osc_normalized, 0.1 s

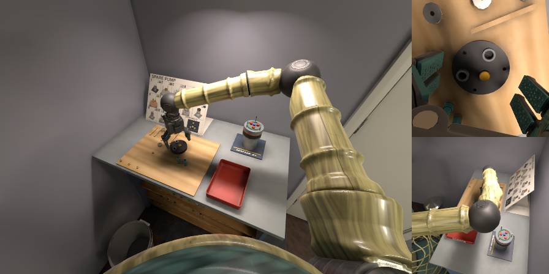R 742 -6 941, 0 0 -100, 29 -96 0, 105. Base. Head -13 43. Camera 131 -19 1523, 71 -16 -68, -23 -97 0

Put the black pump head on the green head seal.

[0.000, -0.004, -0.059, 0.000, 0.004, 0.024, -0.87, 0.000, 0.000, 0.000, 0.000, 0.000]
